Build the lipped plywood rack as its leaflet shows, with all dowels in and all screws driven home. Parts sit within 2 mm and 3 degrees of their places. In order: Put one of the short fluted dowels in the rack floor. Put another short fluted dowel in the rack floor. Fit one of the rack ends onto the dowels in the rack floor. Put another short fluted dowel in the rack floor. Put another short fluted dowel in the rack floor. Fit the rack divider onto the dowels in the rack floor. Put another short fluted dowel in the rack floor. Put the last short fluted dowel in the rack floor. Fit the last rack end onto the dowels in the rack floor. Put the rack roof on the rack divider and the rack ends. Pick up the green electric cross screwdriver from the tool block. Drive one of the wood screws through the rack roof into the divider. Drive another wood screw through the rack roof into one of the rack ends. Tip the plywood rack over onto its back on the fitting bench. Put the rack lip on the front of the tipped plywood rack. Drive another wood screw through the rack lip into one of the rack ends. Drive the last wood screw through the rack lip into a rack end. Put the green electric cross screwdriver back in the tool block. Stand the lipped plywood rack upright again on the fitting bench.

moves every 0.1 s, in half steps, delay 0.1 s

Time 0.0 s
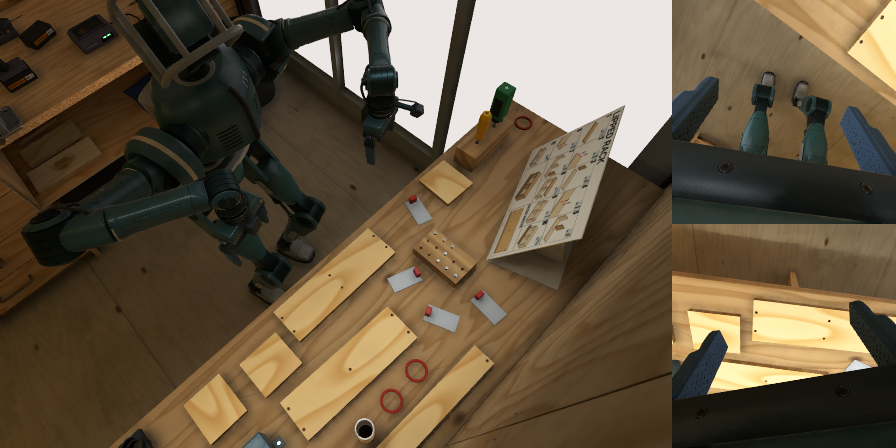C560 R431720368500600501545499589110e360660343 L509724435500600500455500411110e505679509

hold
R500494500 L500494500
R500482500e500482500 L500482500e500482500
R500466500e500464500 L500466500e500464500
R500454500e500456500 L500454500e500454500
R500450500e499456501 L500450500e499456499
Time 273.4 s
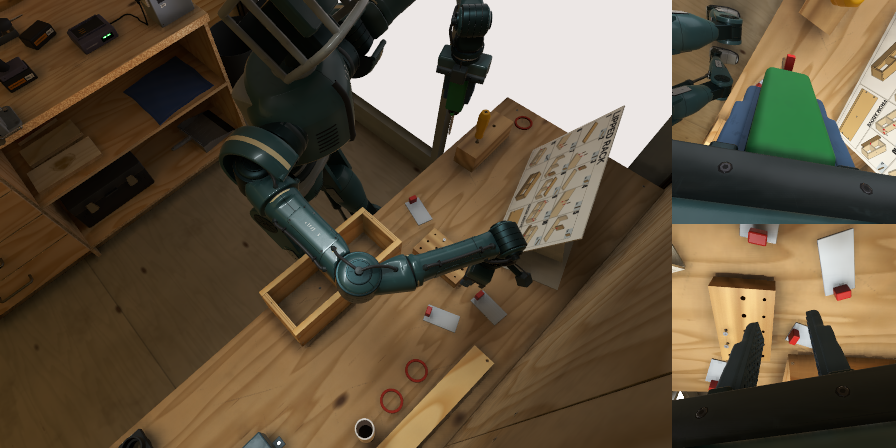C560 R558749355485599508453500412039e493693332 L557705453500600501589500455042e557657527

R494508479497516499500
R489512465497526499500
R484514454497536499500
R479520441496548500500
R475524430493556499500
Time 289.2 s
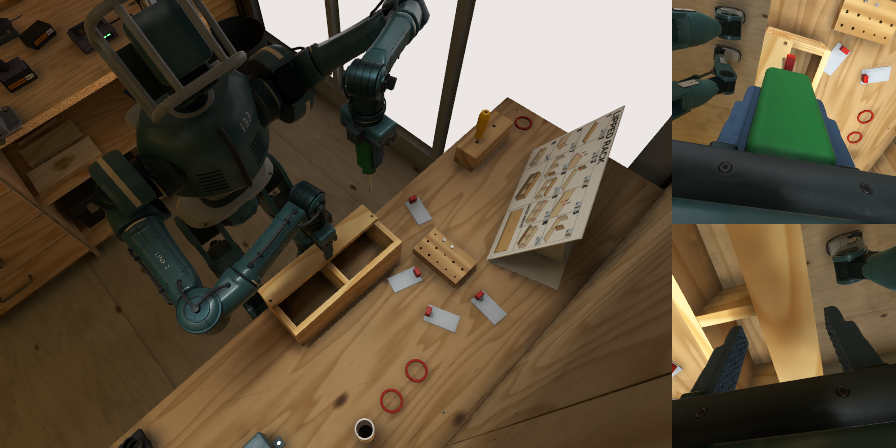C560 R467742374499600499433500574069e418696318 L501689400501600501569500427042e524652468

hold
hold
R491486486 L516512498500496500500
R479472470500500500481 L532526495500490500500
R464468447 L553544490500484500500
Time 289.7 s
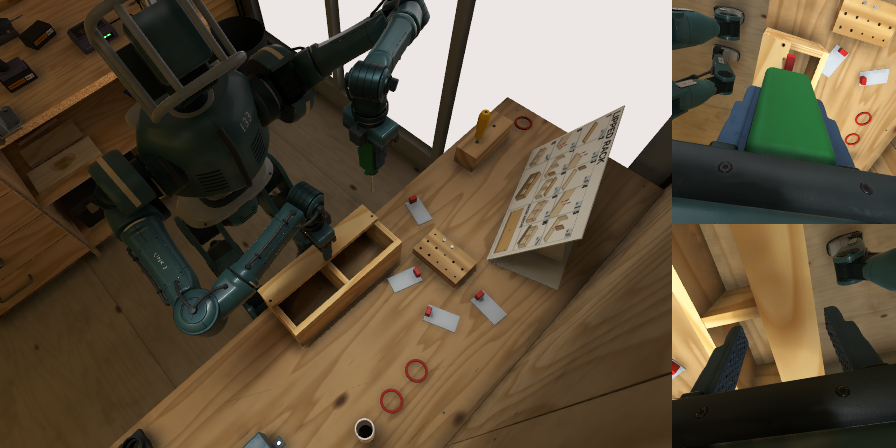C560 R466740372499600499433500574069e417695317 L503691399501600501570500429042e525653468

R450472431 L569558488500480500500
R437480418 L582568486500476500500
R429490412 L586574485500476500500
R426494409 L589576485501474499500e510528495
R425496410 L589576485500474497500e508524491
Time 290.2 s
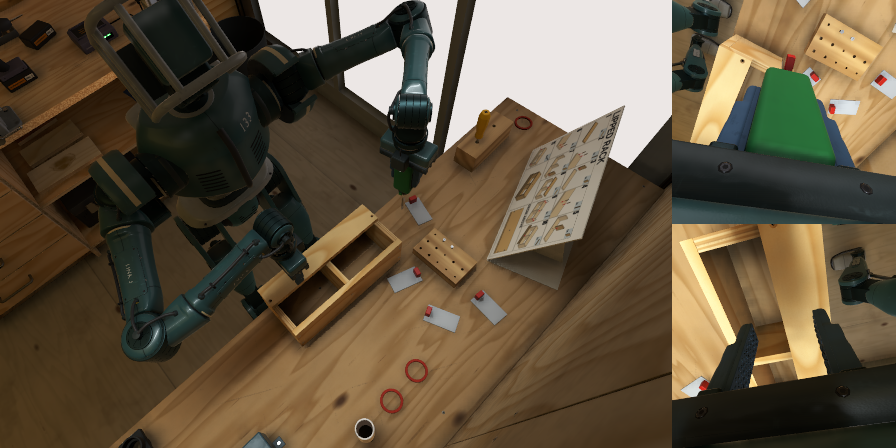C560 R448734349499600500433500574050e390693304 L525711395500600502585501447042e528663469

R427496412 L590574483499474499500e508524486
R427494412 L589574485499474499500e509526478
R425494410 L582568486500476497500e508522477
R425496410 L569558488500480497500
R425494410 L551540490499486499500
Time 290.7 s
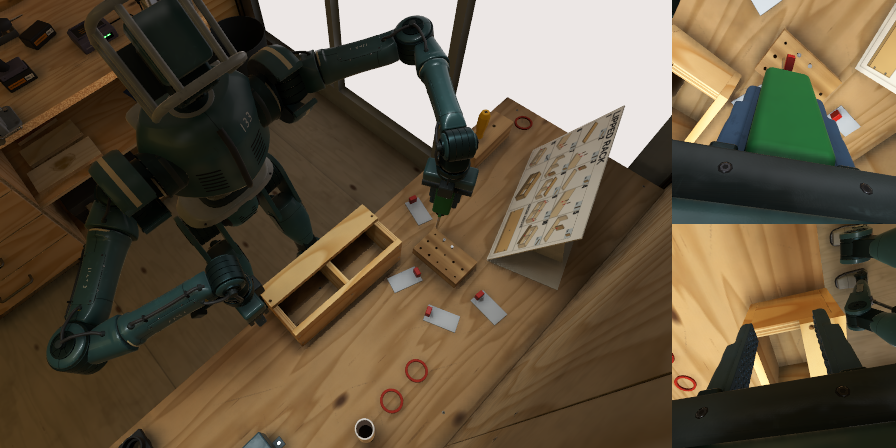C560 R430733328499600500433499574050e364691301 L546729392500600502594501466042e530668465

R425494410499500501500 L534526493499490499500
R427494412 L515510495
R427494412
R430496417 L500496497500500500500
R438496425
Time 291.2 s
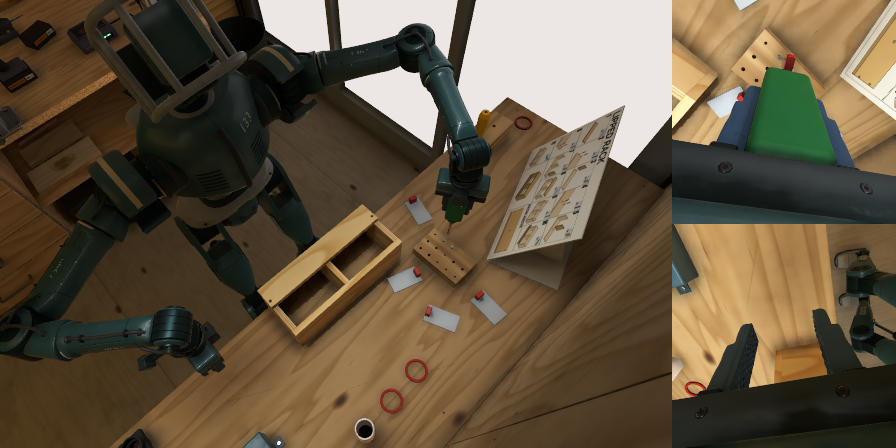C560 R411732304499600500433499574050e339688308 L552735391500600501596500471042e531671462

R453496445 L500498500
R469498463
R484498482
hold
hold
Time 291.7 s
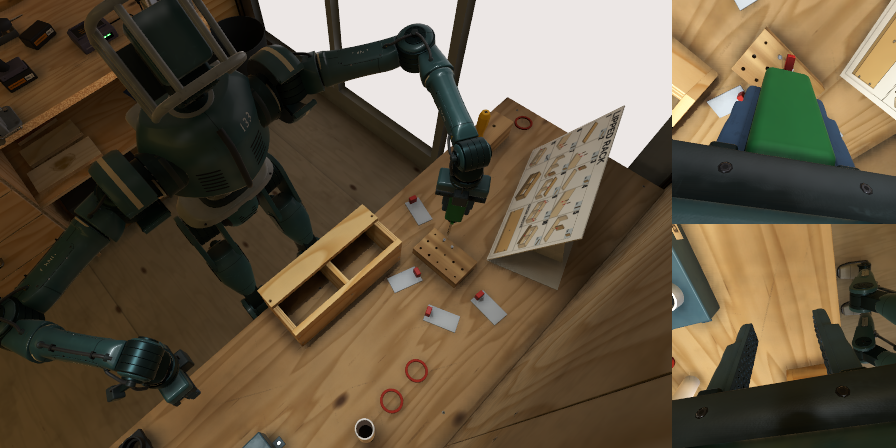C560 R402731293499600500433500574050e330686312 L552735391500600501596500471042e531671461

hold
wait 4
L496508496
L490518493
L490520493
L494514497
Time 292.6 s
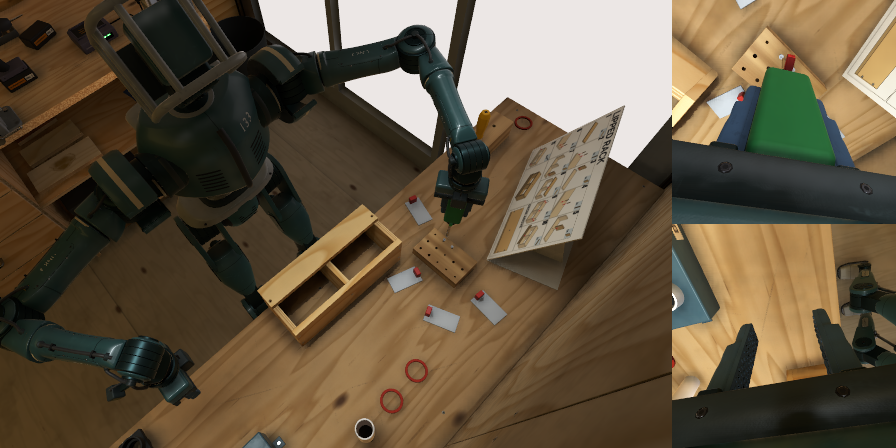C560 R402731293499600500433500574050e330686312 L551737390500600501596500471042e531672461

R500500500 L496508499
hold
hold
hold
L500500500
L501504501
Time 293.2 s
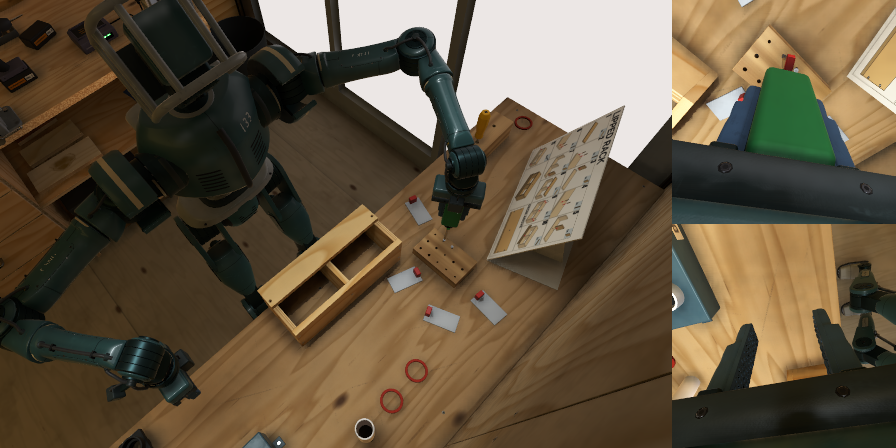C560 R402731293499600500433500574050e330687312 L550739389500600501596500471042e531673460

L501508501
L501510501
L500510500
hold
hold
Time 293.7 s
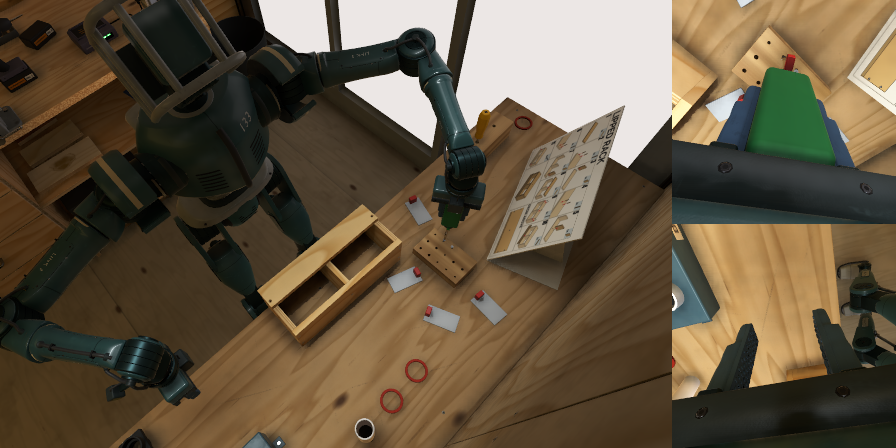C560 R402731293499600500433500574050e330686312 L550740390500600501596500471042e531673460

hold
L500492500
L501478501
L500462500
L497458500
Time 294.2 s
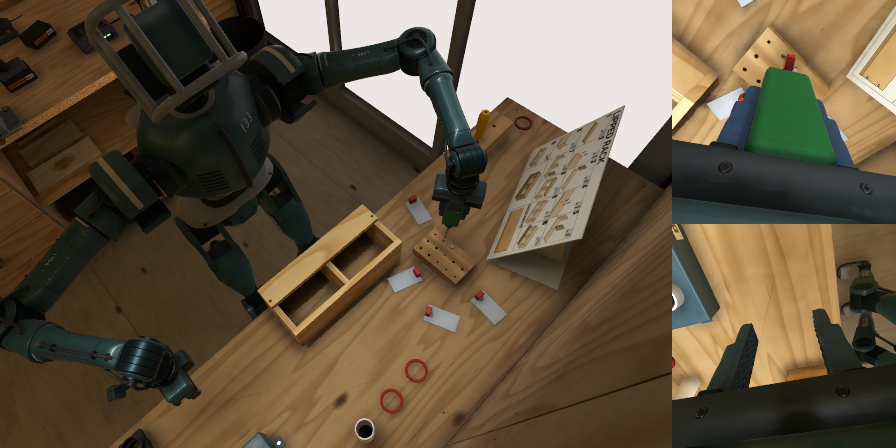C560 R402731293499600500433500574050e330687312 L550738390500600501596500471042e531672461

L497462500
L500468500
L501482501
L500492500
hold
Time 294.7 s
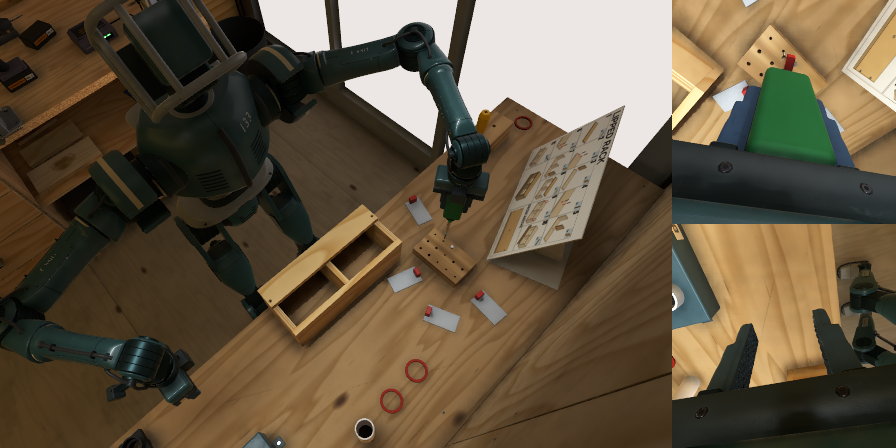C560 R402731293499600500433500574050e330687312 L550730390500600501596500471042e531670461

hold
L486484503500506500500
L466466507500512500500
L447444510500518500500e492472523
L431432515500524500500
L416424517500530500500
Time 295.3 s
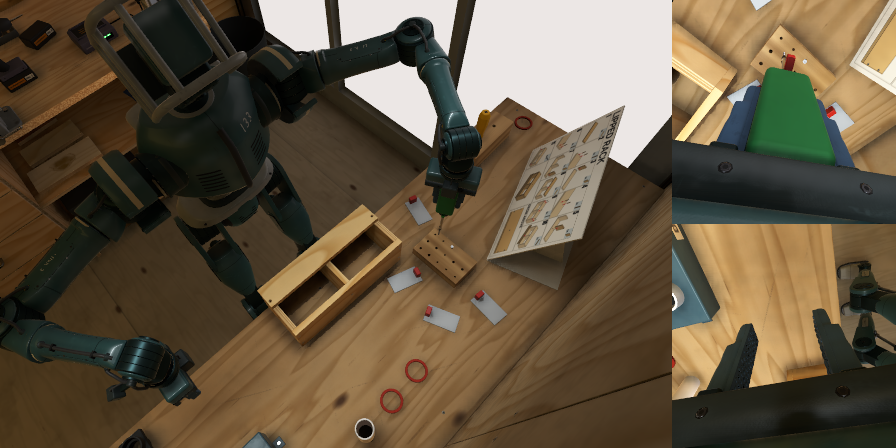C560 R402731293499600500433500574050e330686312 L542722391501600501592500462042e529665466

L406426518501532501500
L396440520501532501500
L389460522501532501500
L393480523501530501500
L404492520501526501500e496486504
